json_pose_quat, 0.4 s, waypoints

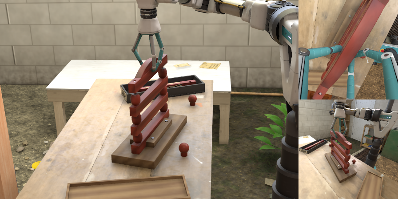R 514 -234 1024, 0 0 -100, -94 34 0, 17, tips 0 -21 198, 3 11 194, -5 11 195. Base. Camera 494 1457 1612, 2 -92 -39, -100 0 -4
{"arm": {"position": [0.514, -0.234, 1.024], "rotation": [0.001, 0.575, -0.818, 0.000], "gripper": 0.017, "thumb": [0.000, -0.021, 0.198], "index": [0.003, 0.011, 0.194], "middle": [-0.005, 0.011, 0.195]}, "base": [0.000, 0.000, 0.000]}

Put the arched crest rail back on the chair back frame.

{"arm": {"position": [0.515, -0.234, 1.011], "rotation": [0.000, 0.574, -0.819, 0.001], "gripper": 0.037, "thumb": [0.000, 0.015, 0.183], "index": [-0.023, -0.018, 0.174], "middle": [0.024, -0.015, 0.175]}}
